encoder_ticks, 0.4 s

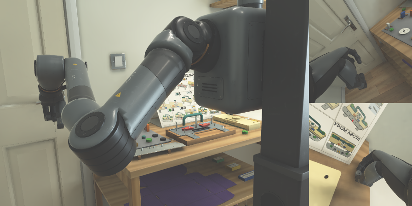R joints 24 74 -43 85 53 -39 42, 612 -506 18, 0 0 -100, 97 -24 -1, 13, tips 16 30 124, 25 61 124, 6 57 125, -13 40 60. L joints -28 48 33 133 58 -75 8, 402 469 151, 1 -1 -100, -100 0 -1, 19, tips 17 -22 107, 26 -71 109, 6 -44 75, -13 -41 67. Torso joints 677. Base. Camera -415 546 356, 87 -46 -18, -47 -88 -4
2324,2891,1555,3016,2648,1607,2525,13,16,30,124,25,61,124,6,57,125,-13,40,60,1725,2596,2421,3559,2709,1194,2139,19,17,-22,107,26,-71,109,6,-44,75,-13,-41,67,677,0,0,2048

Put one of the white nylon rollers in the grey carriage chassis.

2311,2957,1571,3120,2626,1554,2627,1,17,40,121,25,56,123,6,53,123,-13,41,58,1725,2596,2421,3559,2710,1194,2138,19,18,-22,107,26,-71,109,6,-44,75,-13,-41,67,677,0,0,2048
